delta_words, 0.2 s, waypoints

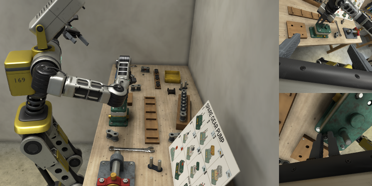R -65 721 1316, 0 100 0, -66 0 -75, 12. L -327 477 1509, 69 47 -54, -40 -37 -84, 110. Base. Camera 826, 1 47 88, 100 -2 0

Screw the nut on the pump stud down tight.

R left 1 down 1 cw 27 close 12 L right 0 B500500500
